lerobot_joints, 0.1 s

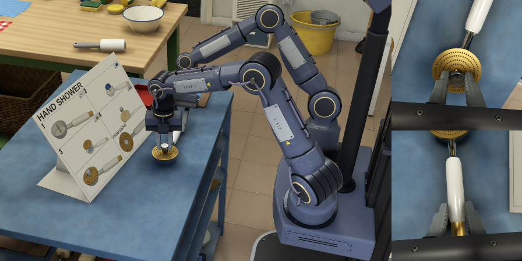R joints -1 41 7 84 9 55 91, 537 -68 20, -1 53 -85, 100 1 0, 26. L joints -39 45 -34 76 4 69 116, 536 88 58, 0 0 -100, -97 -26 0, 24. Torso joints 369. Base. Camera 131 1280 1030, 20 -78 -59, -97 -25 1
{"right_j1.pos": -0.8, "right_j2.pos": 40.9, "right_j3.pos": 7.1, "right_j4.pos": 83.7, "right_j5.pos": 8.9, "right_j6.pos": 55.0, "right_j7.pos": 90.8, "right_grip.pos": 23, "left_j1.pos": -38.5, "left_j2.pos": 45.3, "left_j3.pos": -33.8, "left_j4.pos": 75.6, "left_j5.pos": 4.1, "left_j6.pos": 69.0, "left_j7.pos": 115.9, "left_grip.pos": 21, "t1.pos": 369.0, "forward.pos": 0.0, "left.pos": 0.0, "turn_left.pos": 0.0}

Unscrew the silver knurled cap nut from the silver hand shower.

{"right_j1.pos": -0.9, "right_j2.pos": 40.9, "right_j3.pos": 7.1, "right_j4.pos": 83.8, "right_j5.pos": 8.8, "right_j6.pos": 54.8, "right_j7.pos": 90.9, "right_grip.pos": 0, "left_j1.pos": -42.2, "left_j2.pos": 47.0, "left_j3.pos": -40.3, "left_j4.pos": 76.0, "left_j5.pos": 9.0, "left_j6.pos": 68.9, "left_j7.pos": 139.2, "left_grip.pos": 0, "t1.pos": 368.9, "forward.pos": 0.0, "left.pos": 0.0, "turn_left.pos": 0.0}
